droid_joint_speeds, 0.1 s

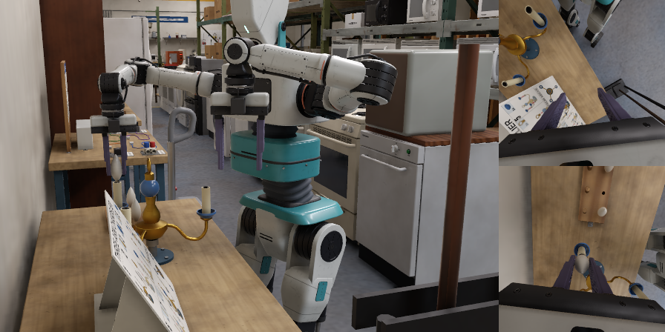R joints 105 49 -103 103 -81 86 166, 460 -236 235, 0 0 -100, -92 39 0, 33. L joints 112 60 -91 117 -72 101 -77, 380 260 329, 0 0 -100, -71 71 0, 78. Torso joints 395. Base. Camera 1129 1210 597, -62 -76 -22, -77 63 0

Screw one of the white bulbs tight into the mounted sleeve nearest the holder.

[0.00, -0.01, 0.00, 0.00, 0.00, 0.00, 0.01, 0.64, 0.00, 0.01, 0.00, 0.00, 0.00, 0.00, -0.01, 0.39, 0.000, 0.000, 0.000, 0.00]
